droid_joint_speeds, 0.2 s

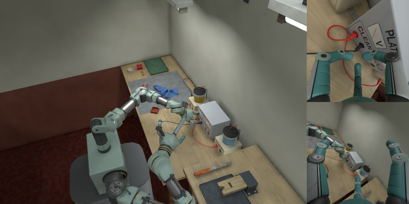R joints 89 42 -23 136 -126 87 -69, 395 -87 484, 61 79 -7, 79 -61 -1, 142, tips 0 -82 147, 71 41 147, -71 41 147. L joints 91 43 -93 97 -147 80 41, 668 242 90, 63 2 -78, 77 3 63, 24, tips 0 20 133, 18 -10 132, -17 -10 132. Torso joints 255. Base. Camera 149 -752 1285, 16 73 -67, 96 -28 -8

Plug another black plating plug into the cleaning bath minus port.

[0.00, 0.00, 0.00, 0.00, 0.00, 0.00, 0.00, 0.00, 0.000, 0.000, 0.000, 0.000, 0.000, 0.000, 0.000, 0.000, 0.000, 0.23, 0.13, 0.01, 0.33, 0.05, 0.28, -0.01, 0.83, 0.000, 0.000, 0.000, 0.000, 0.000, 0.000, 0.000, 0.000, 0.000, 0.000, 0.000, 0.000, 0.00]
